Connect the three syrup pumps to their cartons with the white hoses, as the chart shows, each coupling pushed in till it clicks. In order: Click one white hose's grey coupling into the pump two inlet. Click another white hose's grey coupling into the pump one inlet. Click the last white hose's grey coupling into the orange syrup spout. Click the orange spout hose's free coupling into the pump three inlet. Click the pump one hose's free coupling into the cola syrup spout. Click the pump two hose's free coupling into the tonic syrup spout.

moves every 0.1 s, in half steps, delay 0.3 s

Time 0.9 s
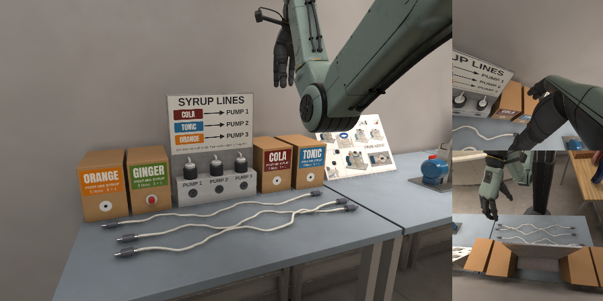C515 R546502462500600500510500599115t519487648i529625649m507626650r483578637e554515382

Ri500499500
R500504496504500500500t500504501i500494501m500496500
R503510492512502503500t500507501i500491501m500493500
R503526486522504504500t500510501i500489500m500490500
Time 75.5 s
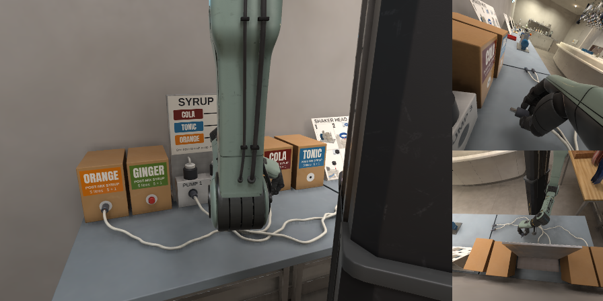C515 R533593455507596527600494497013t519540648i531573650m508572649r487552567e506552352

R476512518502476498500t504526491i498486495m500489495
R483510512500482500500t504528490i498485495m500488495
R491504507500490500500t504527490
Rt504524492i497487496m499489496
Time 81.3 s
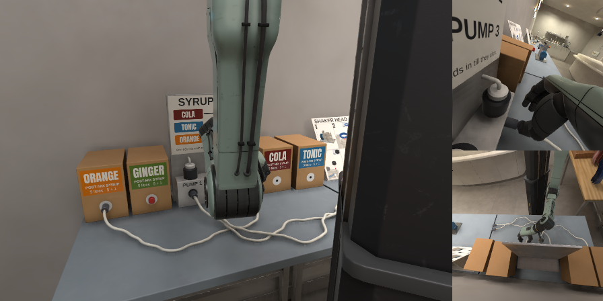C515 R525587469505595531599491513033t520530648i530582650m508582650r487548579e504550359

R594500489504532500500
R597504497502532500500
R596506501502530502500
R596506503502530502500
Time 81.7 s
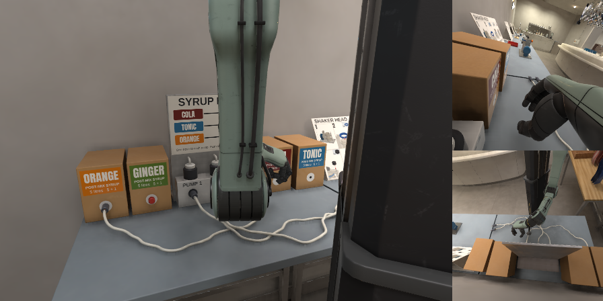C515 R544585463509594534599494491033t520530648i530582650m508582650r487548579e507551358

R596506503502532502500
R596506503504532502500
R596508501504530502500
R594514501502530500500
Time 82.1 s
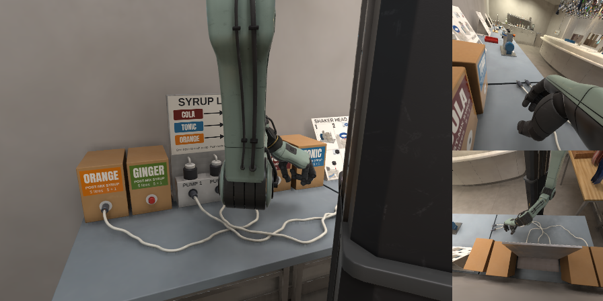C515 R563586463514593533596496471033t520530648i530582650m508582650r487548579e512549367

R592520501502532500500
R587528498502532500500
R577532495502528500500
R559530496502522498500
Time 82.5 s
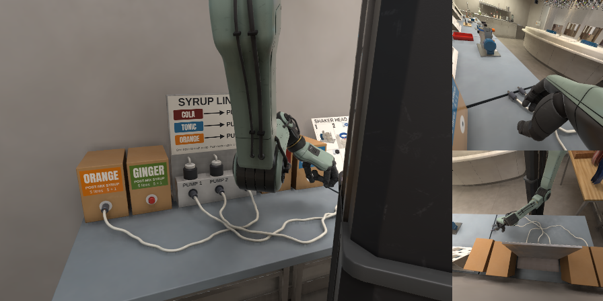C515 R587588464520593531585499447033t520530648i530582650m508582650r487548579e520544378

R538524498500516498500
R518512498
R506502501500502500500
hold
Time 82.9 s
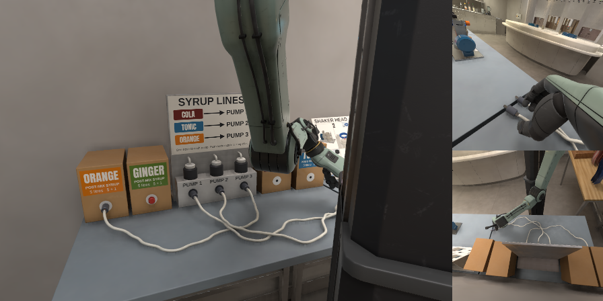C515 R604595464526593528572501430033t520530648i530582650m508582650r487548579e529538388

hold
R509508507498500502500
R521516512494500501500
R527522517492500503500
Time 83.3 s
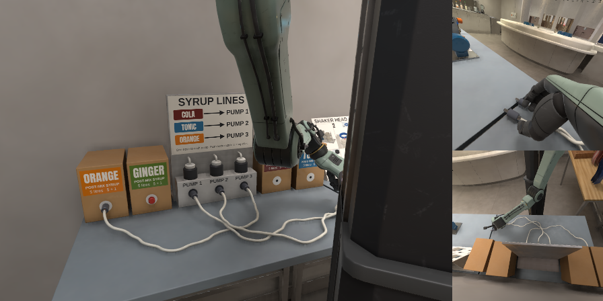C515 R607596463527593526569500428033t520530648i530582650m508582650r487548579e531536390

R525528514494500503500
R515530510496500504500
R504530502496500502500
R500524500
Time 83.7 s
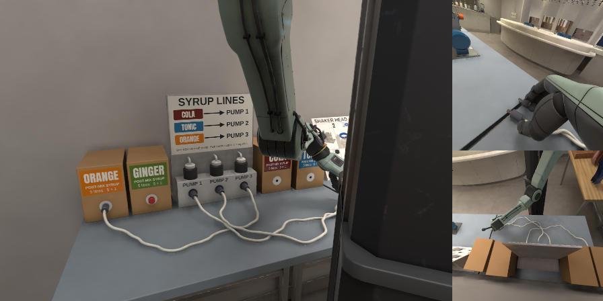C515 R610600466526594523569499428033t520530648i530582650m508582650r487548579e534531396

R498526498498500502500m500501501
R498526498m500502501
hold
Rm499504502
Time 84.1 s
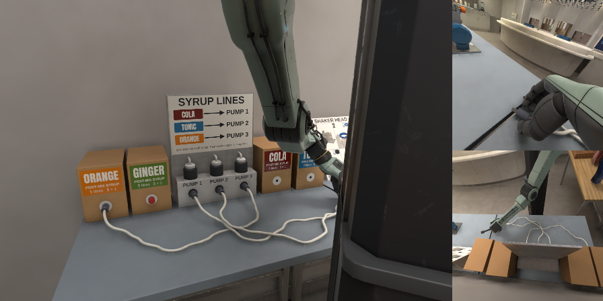C515 R613604467526595519569496427032t520530648i530582650m508580649r487548580e538525403

Rm499504502
hold
hold
Rm500505503
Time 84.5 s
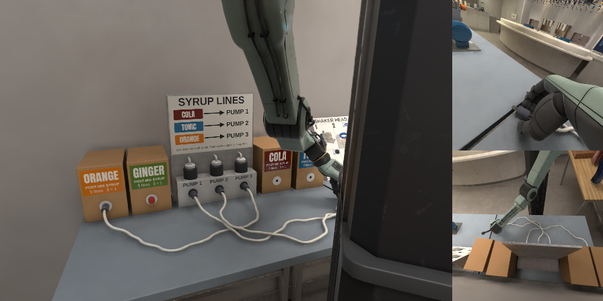C515 R612606467526595518569495428031t520531648i530582650m508580649r487548580e538523404

Rt500502500i500497500m500500502
Rt500506500i500494500m500496501
Rt500509500i500491500m500493501
Rt500509500i500495500m500498501
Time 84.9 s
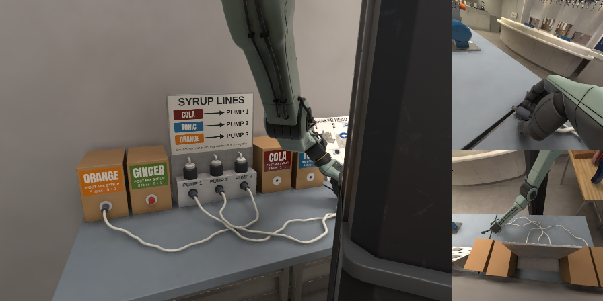C515 R613606467525595519569496428031t520530648i530582650m508579648r487548580e539523404

Rt500503500i500495500m500497501
Rt500497500i500500499m500497501
hold
Ri500501500
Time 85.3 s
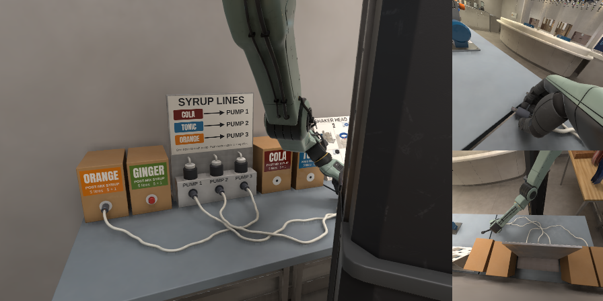C515 R613606466525595518569496427020t520536649i531575650m508576649r487548580e539524404

Rt500501500m500500501
Rt501509498i499497499m499499500r500500499
Rt501517496i499493498m499495499r500500496
Rt502522493i499490497m499491497
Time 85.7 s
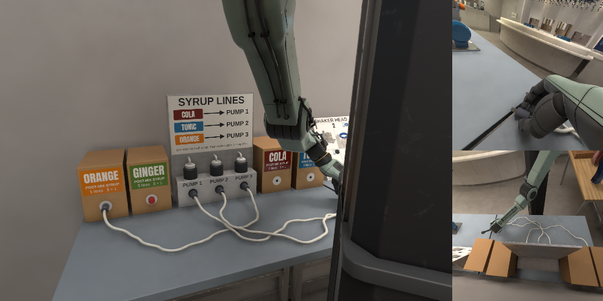C515 R613606466525595518569496427021t519534649i531575649m509574649r487548580e539524404

Rt502519494i499490497r500500496
Rt502516495i498489497m499490497r500500497
R496506500r500500497
R496496502r500501497
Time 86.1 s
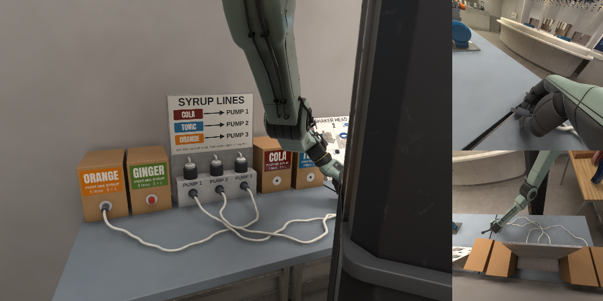C515 R613606467525595519569496428014t519541648i531574650m508574648r487549576e539524404

R494484501502496502500m500492497r500501497
R494466501502490500500t502515495i499491497m500493497r500501497
R490456497500486500500t501512497i499493498m500495498r500501497
R488456499500482500500r500501497
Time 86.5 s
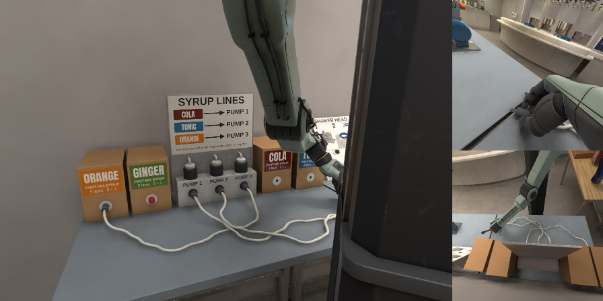C515 R613606467524595519569496428014t519540648i530573650m507573649r487549573e538524403

R488468499502484500500t501514495i499492497m500493497r500501498
R494486501500490500500t502517494i499491497r500502498
Rt502515495
R500500502500500500500t501511497i499494498m500495498
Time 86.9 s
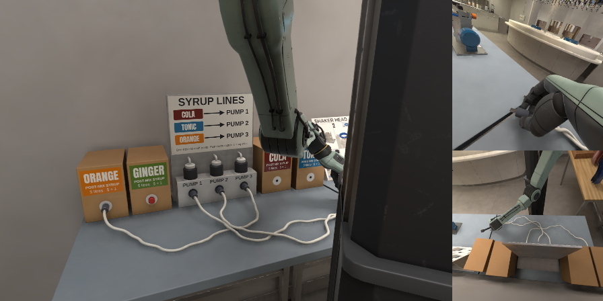C515 R610597467522595521576497435014t519540648i531573650m508573649r487550569e534532395

hold
R492496499500496500500t502516495i498492497m500493497
R476492500500488498500t502517494i498491497m499492497
R458488502498480496500t502519494i498490497m499491497
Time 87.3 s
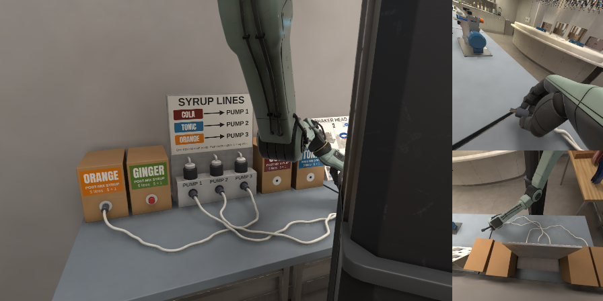C515 R610596467521595522579497438014t519540648i531573650m508573649r487552567e533533393

R441486502496474496500t502520493i498489496m499490496
R434488502496470496500t502520494
R432492501498468496500t503523492i498487496m500489495
R430496499498468496500t503526491i498486496m500488495
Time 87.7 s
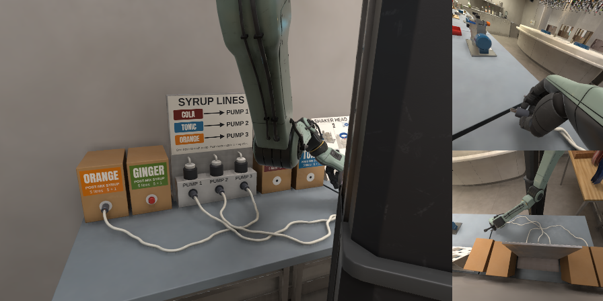C515 R605594467520595524584496445014t519540648i531573650m508572649r487552567e529537389

R430500497498468496500t503527490i498486495m500487494
R430502497498468496500t504528489
R430502497500468496500t504529489i497485495
R430504497500468496500
